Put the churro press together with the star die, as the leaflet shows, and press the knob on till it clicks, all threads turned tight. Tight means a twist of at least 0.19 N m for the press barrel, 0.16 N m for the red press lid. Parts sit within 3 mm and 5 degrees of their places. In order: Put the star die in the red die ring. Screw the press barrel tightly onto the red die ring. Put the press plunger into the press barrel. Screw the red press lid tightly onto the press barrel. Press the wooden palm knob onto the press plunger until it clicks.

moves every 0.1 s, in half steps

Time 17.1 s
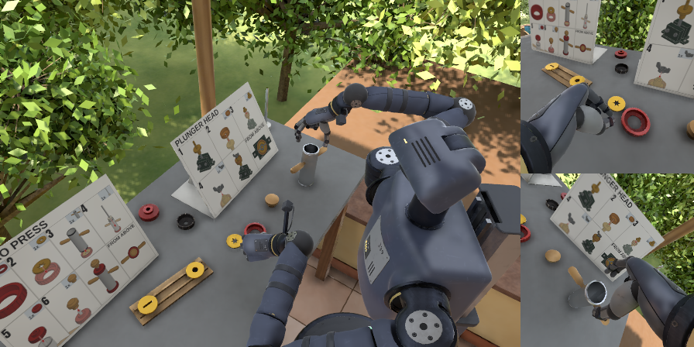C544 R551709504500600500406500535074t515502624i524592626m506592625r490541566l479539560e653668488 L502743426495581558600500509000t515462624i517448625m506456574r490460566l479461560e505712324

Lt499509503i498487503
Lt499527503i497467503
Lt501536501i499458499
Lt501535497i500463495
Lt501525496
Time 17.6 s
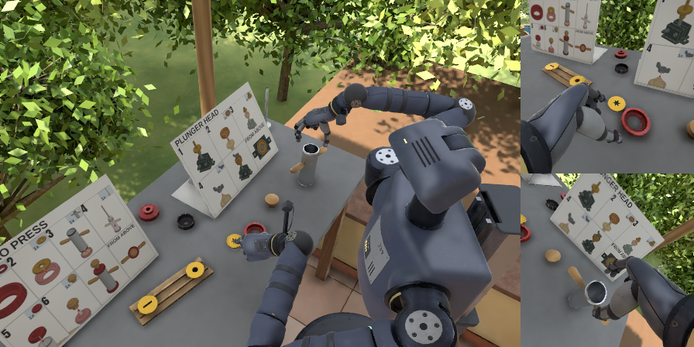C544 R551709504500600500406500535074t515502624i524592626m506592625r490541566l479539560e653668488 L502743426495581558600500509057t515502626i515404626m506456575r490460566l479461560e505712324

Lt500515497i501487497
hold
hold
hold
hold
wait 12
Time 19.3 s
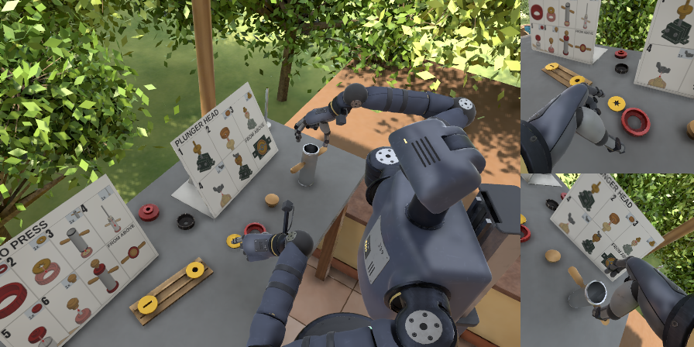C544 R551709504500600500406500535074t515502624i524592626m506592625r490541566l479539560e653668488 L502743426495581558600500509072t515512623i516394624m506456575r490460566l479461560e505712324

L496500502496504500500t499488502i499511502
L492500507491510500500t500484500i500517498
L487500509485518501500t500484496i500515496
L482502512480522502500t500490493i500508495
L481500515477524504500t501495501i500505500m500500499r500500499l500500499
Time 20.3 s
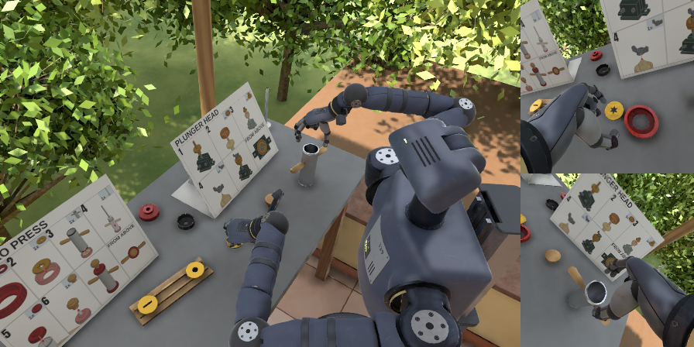C544 R551709504500600500406500535074t515502624i524592626m506592625r490541566l479539560e653668488 L493745431506597524595503468039t515490617i515416618m506456574r490460566l479461559e500697331

L482502517478526510500
L482502517478526510500
L484502516481526511500
L484502513483524511500
L490502508486516508500e503504519
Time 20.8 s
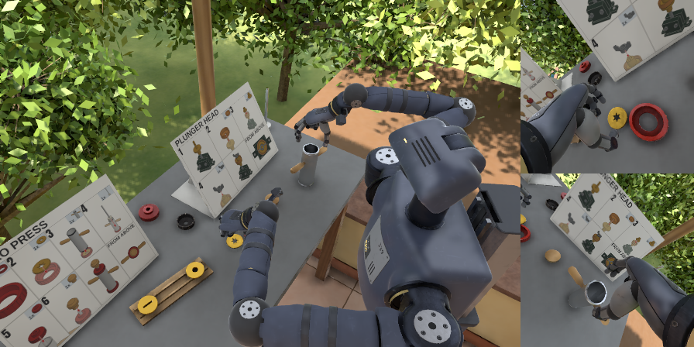C544 R551709504500600500406500535074t515502624i524592626m506592625r490541566l479539560e653668488 L488746435500600504584503446040t515491616i515415617m506456574r490460566l479461559e500690338

L494500506491510505500e504514511
L497502504496506502500e504518503
L498500501e503516501
Le502510499
L499500498499500503500
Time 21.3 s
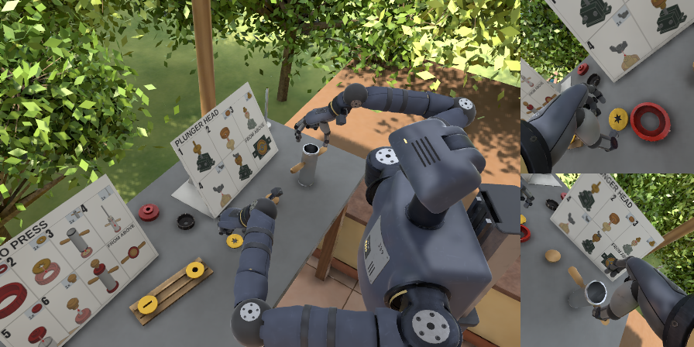C544 R551709504500600500406500535074t515502624i524592626m506592625r490541566l479539560e653668488 L488746435498600502582502443040t515491616i515415617m506456574r490460566l479461559e501694339

L500500500
L501500502500500500500
L500500500
hold
hold
L500512500
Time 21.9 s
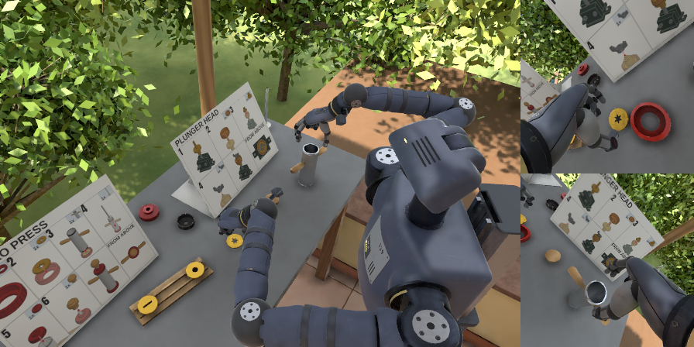C544 R551709504500600500406500535074t515502624i524592626m506592625r490541566l479539560e653667488 L488746435498600501582503443040t515491616i515415617m506456574r490460566l479461559e501694340

L500524500e505528497
L500532500e510544497
L499534498e509538495
L499528498
L500520500
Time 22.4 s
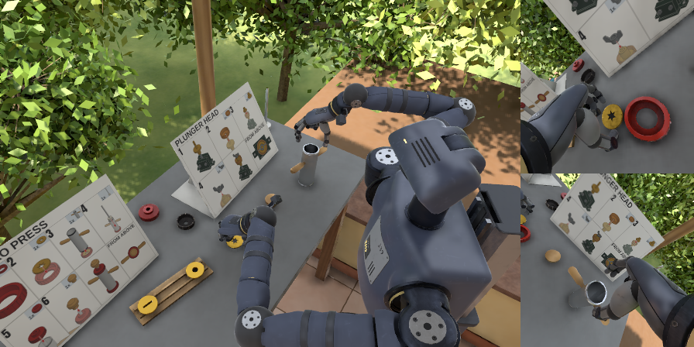C544 R551709504500600500406500535074t515502624i524592626m506592625r490541566l479539560e653668488 L487754435498600501582502443040t515491616i515415617m506456574r490460566l479461559e503702339

L500516500
L500514500
hold
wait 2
L499506498t501498497i501504494
L499508498t501495493i501505493
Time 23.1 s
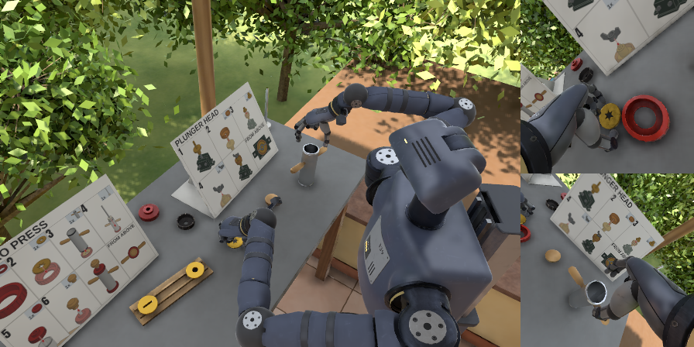C544 R551709504500600500406500535074t515502624i524592626m506592625r490541566l479539560e653668488 L488756435498600501582502443039t515491615i515417615m506456574r490460566l479461559e503703340

L500508500t501495493i501505493
L500506500t501495494i501504496
L500504500t501496497i501504498
L500504500t500499500i499500500
L500504500t500496499i500503499m500500499r500500499l500500499
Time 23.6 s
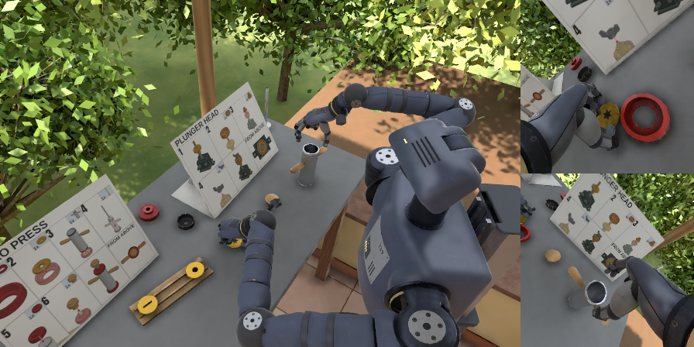C544 R551709504500600500406500535074t515502624i524592626m506592625r490541566l479539560e653668488 L487758435498600501582502443029t516484607i516423608m506456574r490460566l479461559e503704340

Lt500494498i500506498m500500497r500500497l500500498e505516497
Lt501495499i501505499l500500497
Lt500496499i501506498m500500497r500500497
Lt500495499i501507498m500500497r500500497l500500498
Lt500494499m500500497r500500497l500500498
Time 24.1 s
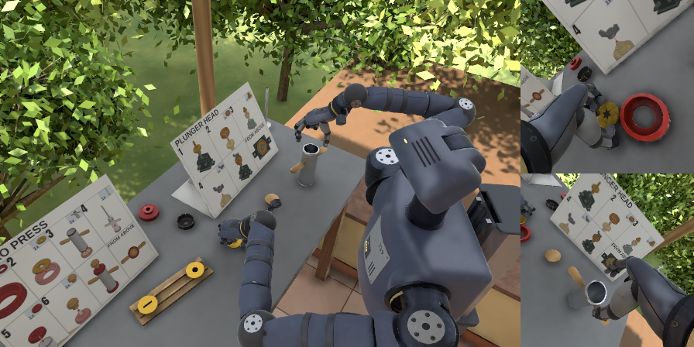C544 R551709504500600500406500535074t515502624i524592626m506592625r490541566l479539560e653668488 L487758435498600501582503443029t517483607i516422608m506456570r490460562l479461556e504706339

hold
Li501508498m500500497r500500497l501499498
hold
Lm500500497r500499497l500499498
hold
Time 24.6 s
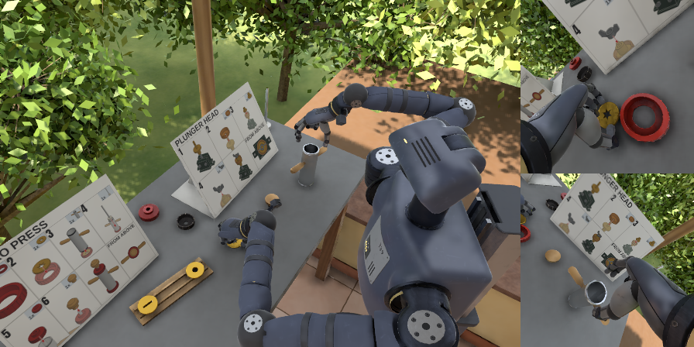C544 R551709504500600500406500535074t515502624i524592626m506592625r490541566l479539560e653668488 L487758435498600501582502443029t516483607i516422608m506456565r490459558l479460553e504706339

L500494500m500500497l500499498
L500486500m500499498r499499499l500499499
L500476500
L502472499
L508466502t499493498r500498499
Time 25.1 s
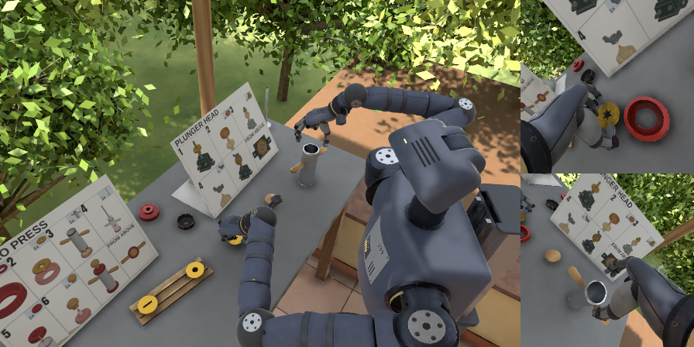C544 R551709504500600500406500535074t515502624i524592626m506592625r490541566l479539560e653668488 L488753435498600501582502443030t517483607i516423608m506455563r490458557l478459551e503704339

L518466508
L534478516
L545494519e504496523
L550500520
L547502520
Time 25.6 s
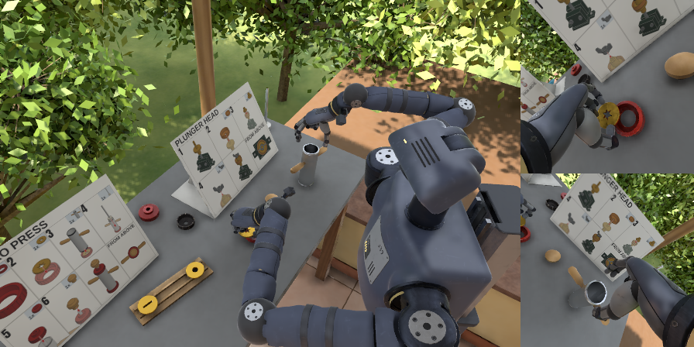C544 R551709504500600500406500535074t515502624i524592626m506592625r490541566l479539560e653668488 L498750440498600501582503443029t516483607i516422608m506455563r490457556l478459551e504703344

L539502517
L530500513
L518500508
L509500504
hold
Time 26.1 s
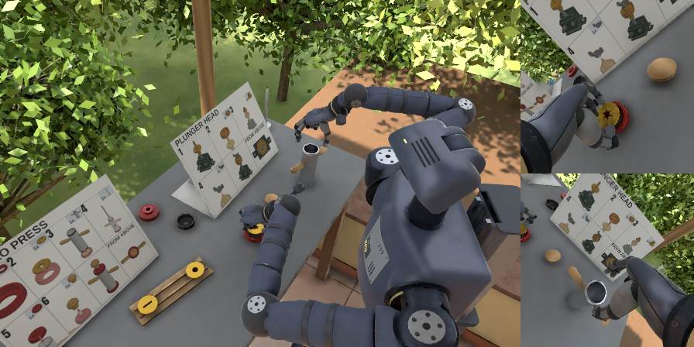C544 R551709504500600500406500535074t515502624i524592626m506592625r490541566l479539560e653668488 L504750443498600501582502443029t516483607i516422608m506455563r490457556l478459551e506704349

hold
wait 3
L500504500504500498500
L498510501507500496500
L497512499
L499512498501500497500
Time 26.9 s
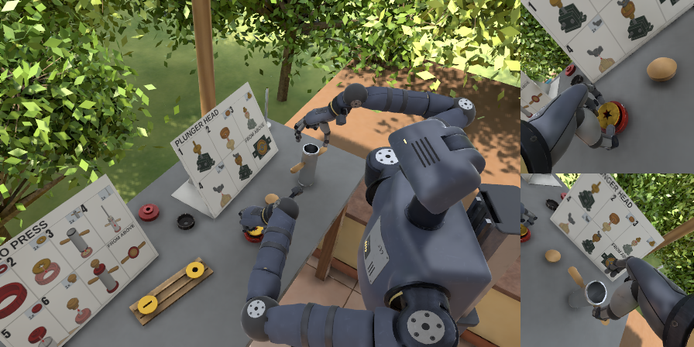C544 R551709504500600500406500535074t515502624i524592626m506592625r490541566l479539560e653668488 L504752443500600504582503443029t516483607i516422608m506455563r490457556l478459551e506706347

L500510500501500497500
L500506500
hold
hold
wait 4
L499498498
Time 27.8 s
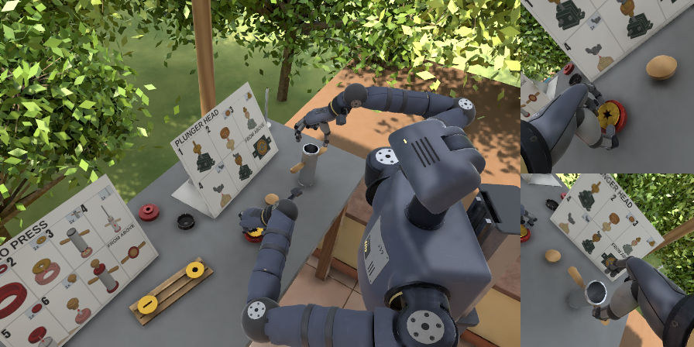C544 R551709504500600500406500535074t515502624i524592626m506592625r490541566l479539560e653668488 L504753443501600505582502443029t516483607i516422608m506455563r490457556l478459551e506707347

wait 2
L500500500
hold
Lt500495499i501506499
Lt500498500i500502500
L502494499t500501500i500499501
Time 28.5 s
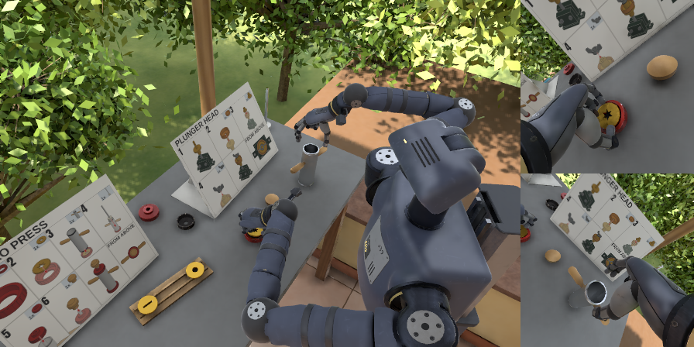C544 R551709504500600500406500535074t515502624i524592626m506592625r490541566l479539560e653668488 L504753443501600505582502443029t516483608i516422608m506455563r490457556l478459551e506707347

L501480497502500499500t500502501i499498504
L500466496506498499500t499506505i499493509m500501502r500501502l500501502e493486492
L499466489514492497500t499510512i499490515m500501506r500503503e492494477
L500476484523486492500t499518515i500480512r500503504l500502505e495512462
L500488479526484490500t500522509i501483505m500500506r500501506l500501503
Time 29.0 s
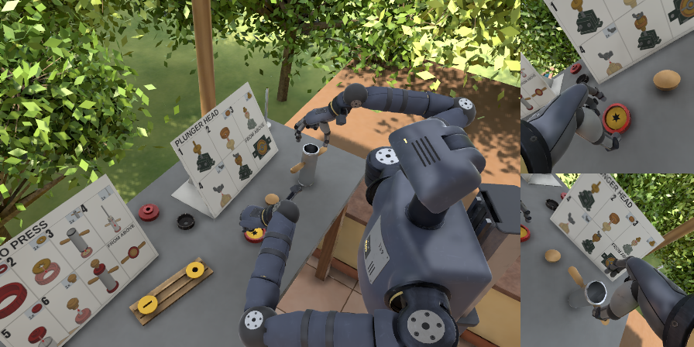C544 R551709504500600500406500535074t515502624i524592626m506592625r490541566l479539560e653668488 L504746441504598518586506450056t515500623i514402626m506456569r490460560l478460555e505706342

L501496477529484491500t501516503i501488499m500500505r500500505
L501502477532484492500t500507500m500500504l501500502
L502502478532482492500t500503500m500500503r500500502
L502502478530482493500r500500502
L502502478529482495500l500500502
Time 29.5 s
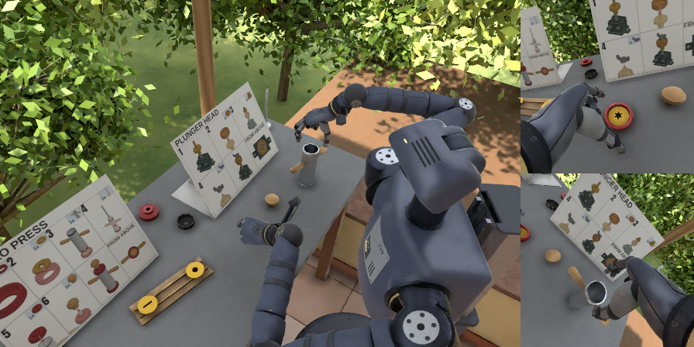C544 R551709504500600500406500535074t515502624i524592626m506592625r490541566l479539560e653668488 L504746436505589546594511467072t515512623i515395624m506456574r490460565l479461558e508718328

L502502478529482495500e524542457
L503502480531480494500e528542460
L503504480532480496500
L503502480530482497500
L504502482528482496500
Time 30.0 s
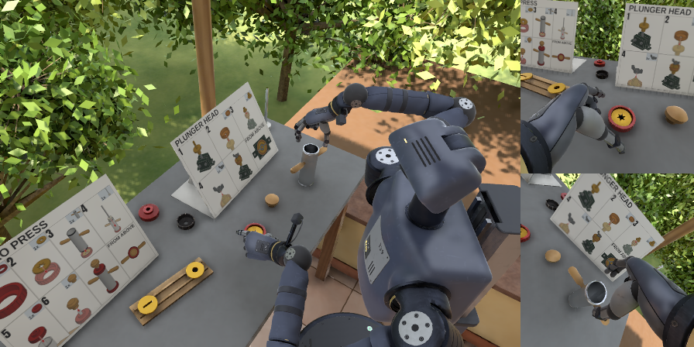C544 R551709504500600500406500535074t515502624i524592626m506592625r490541566l479539560e653667488 L505745431498571570598514489072t515512623i515395624m506456574r490460566l478461559e517731317

L502504483526484497500
L503504489520488498500
L501502493512492500500
L501500497506496499500
L501500497504498498500
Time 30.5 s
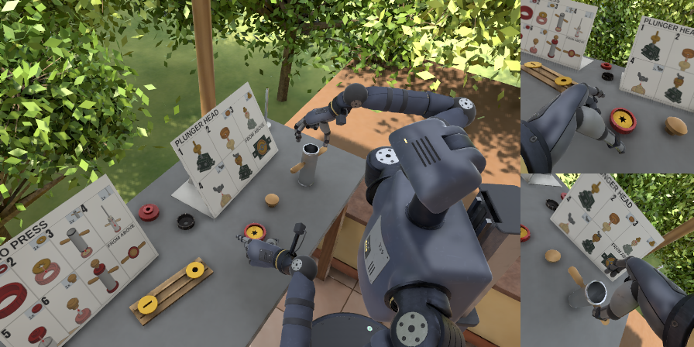C544 R551709504500600500406500535074t515502624i524592626m506592625r490541566l479539560e653667488 L505746429493562578599514499072t515512623i515395624m506456574r490460566l478461559e524738313

hold
L500500500
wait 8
Li502500500m500500505
Li504500500m499497523
Li507499500m498475543
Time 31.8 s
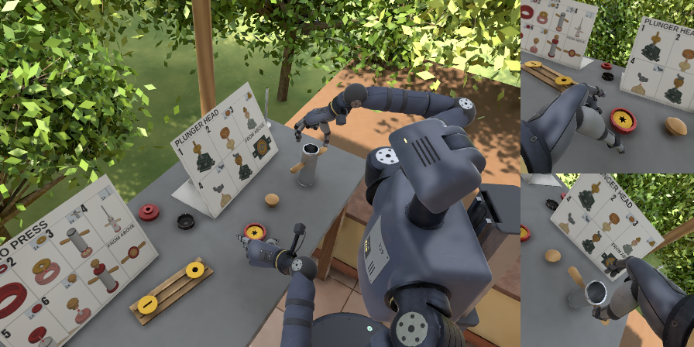C544 R551709504500600500406500535074t515502624i524592626m506592625r490541566l479539560e653667488 L505746429492561579599514499072t515512623i518395624m506456591r490460566l478461559e525738313

Li506499500m500443542
Lm501443524
Lm502468504
Lm501487499
hold
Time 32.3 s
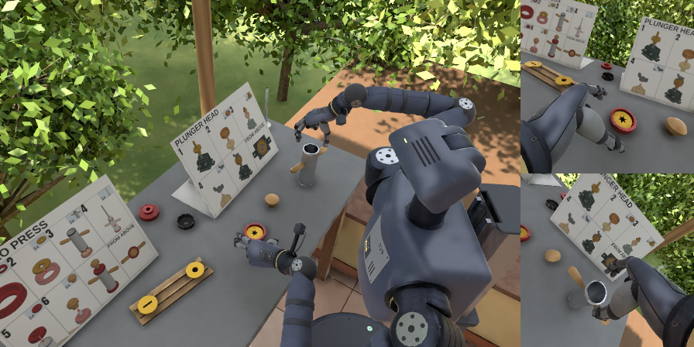C544 R551709504500600500406500535074t515502624i524592626m506592625r490541566l479539560e653667488 L505746429492561579599514499096t515512623i523394624m506395625r490460566l478461559e525738313

hold
hold
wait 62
R500512500t500503500i500498500m500498500 L500506512t500494501i500505501m500503500e495498512
R501526497t500506500i500496500m500495500 L498514526t500489501i500510501m500512500e496502525
R501536497i500496500m500495500 L495518537t500490501m500513500e500506534
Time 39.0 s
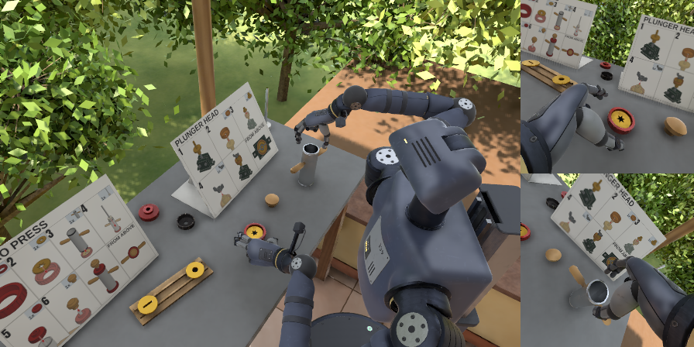C544 R551712504500600500406500535069t515505624i524589626m506590625r490541566l479539560e653668488 L505747432492561579599514499092t515506624i523400625m506398625r490460566l478461559e524738315

R500538500t500505500i500496500m500495500 L495522541t500492500i501506500m500505500e504508537
R500534500t500505500i500496500m500495500 L498520538t500497500i501502500m500501500e505508534
R502526499t500505500i500495500m500495500 L499516530t500491501i500505501m500504500r500500499e505506529
R502514499t500505500i500495500m500495500 L498514526t499499500i500503500m500503500r500500501e505504525
Rt499504500i500495500m500495500 L498512522m500502500r500500501e503502521
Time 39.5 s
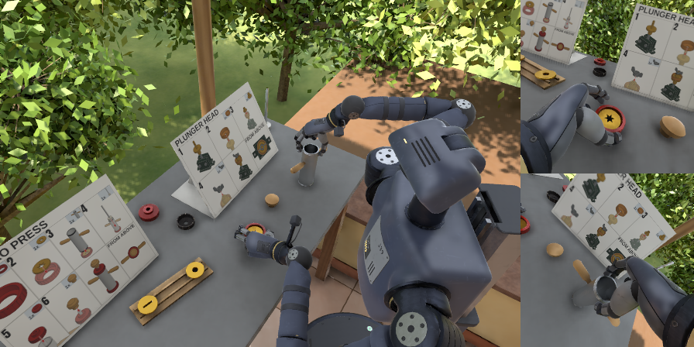C544 R551720504500600500406500535054t515512624i524582626m506582625r490541566l479539560e654669488 L504752441492561579599514499072t515495624i524408626m506408625r490460566l478461559e525740324

Rt500499500i500495500m500495500 L501506513t500503500
Ri500495500m500495500
Rt500501500i500499500m500499500 L500500500
Rt501517498i499495499m500495498r500500499l500501498
Rt502533493i499488497m500488496r500500497l501500497 Lt501493500i497497500m498507500
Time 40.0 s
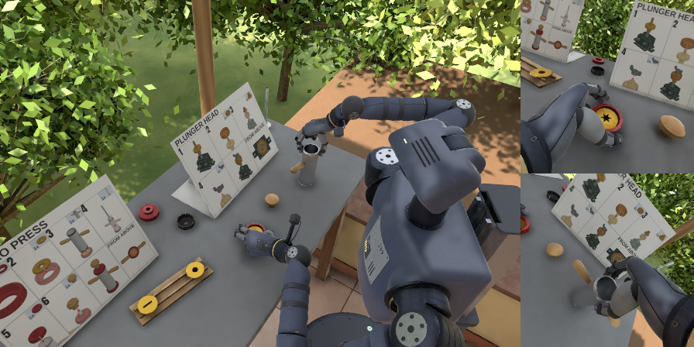C544 R551720504500600500406500535050t515513624i524578625m506578625r490541565l479539559e654669488 L504753443492561579599514499075t515498624i524408625m506408625r490460567l478461559e525740326

Rt503541488i498481496m500482494l501500497 Lt502485500i497497501m498512501
Rt503538488i498480496m500481494r500500497l501500497 Lm497509503
Rt503539488i498478496m500479494r500500497 Lt502486500i499496500m498507503
Rr500500497l500500498 Lt502480499m497508503
Rr500500497l500500498 Lt502479498m498511501
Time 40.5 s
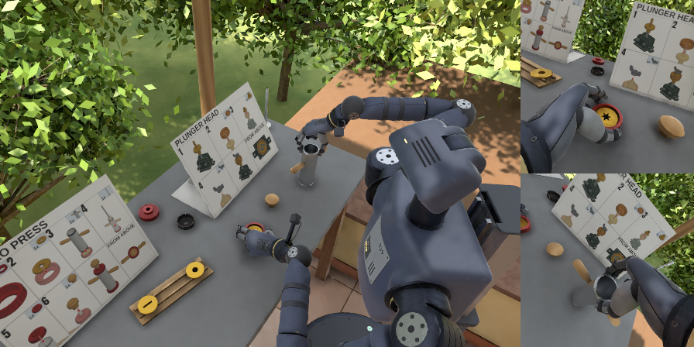C544 R551720504500600500406500535047t515515624i524578625m507577625r490540561l479539555e654669488 L504753443492561579599514499066t518488625i521403626m502411629r490460567l478461559e525740326

Lt501482498m499514500
Rt504540487r500501497l500501498 Lt499486498m501516499
Lt498487498
hold
Rr499501499l500501499
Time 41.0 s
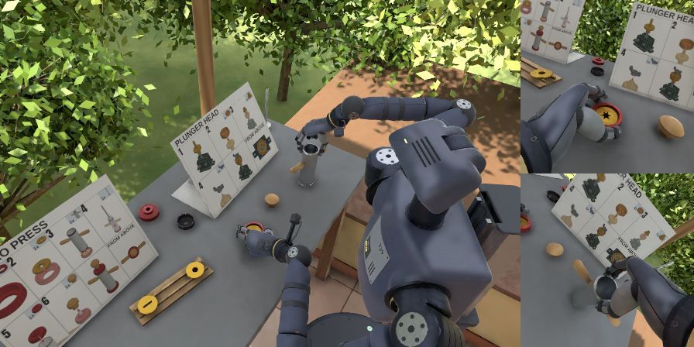C544 R551720504500600500406500535047t515515624i524578625m507577625r490542557l478541552e654669488 L504753443492561579599514499065t519486625i521402625m501409630r490460567l478461559e525740326

hold
L500504500500500500500
Rr500501499l500501499
hold
R499498498
R497484499500498500500
R493464495500496500500 L500504500498500501500
